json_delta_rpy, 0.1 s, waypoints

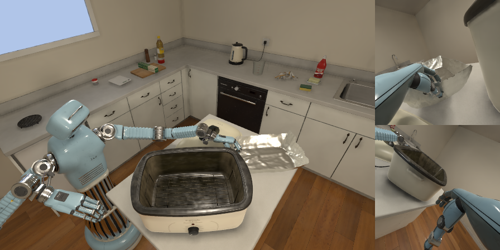R 470 -150 185, 0 0 -100, 82 57 0, 108, tips 16 23 126, 25 155 127, 7 155 127, -11 156 122, -28 156 103. L 722 620 56, 36 -15 -92, -76 -63 -19, 0, tips 16 -82 125, 27 -90 127, 7 -92 128, -11 -91 122, -27 -93 106. Camera 1118 -192 970, -54 58 -61, 75 66 -5

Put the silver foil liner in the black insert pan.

{"right": {"position": {"x": 0.6, "y": -0.5, "z": 0.2}, "rotation": {"roll": 0.0, "pitch": 0.0, "yaw": -0.2}, "middle": {"middle_x": 0.0, "middle_y": -0.1, "middle_z": 0.0}}, "left": {"position": {"x": -0.2, "y": 0.3, "z": 40.0}, "rotation": {"roll": 0.5, "pitch": 0.1, "yaw": -0.4}, "thumb": {"thumb_x": 1.9, "thumb_y": -19.4, "thumb_z": -9.0}, "index": {"index_x": -4.7, "index_y": 11.1, "index_z": -4.6}, "middle": {"middle_x": -1.2, "middle_y": 8.0, "middle_z": -3.0}, "ring": {"ring_x": 0.0, "ring_y": 0.1, "ring_z": 0.1}, "little": {"little_x": 0.1, "little_y": 0.2, "little_z": -0.1}}}
